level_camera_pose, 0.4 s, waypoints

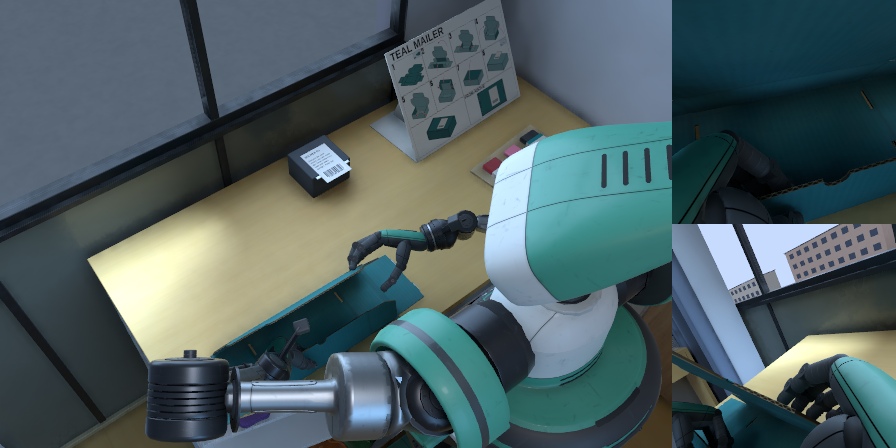R 65 1063 715, -56 43 -70, -82 -22 52, 62, tips 15 8 125, 21 84 125, 4 86 125, -13 86 122, -27 88 109. L -59 1172 574, 60 79 12, 56 -31 -77, 0, tips 17 -40 124, 23 -51 125, 5 -53 124, -12 -53 121, -27 -56 108. Base. Camera 1205, 0 78 62, 100 0 0
R516766429444543430418478552062t500500500i500500500m500500500r500500500l500500500 L485793393560579512556469423000t500500500i500500500m500500500r500500500l500500500 B500500500

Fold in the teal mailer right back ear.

R509771438445546431420492559061i500500501m500499500 L486794391553582523558485420000t502470485i496516492m500506497r500504499l500501500
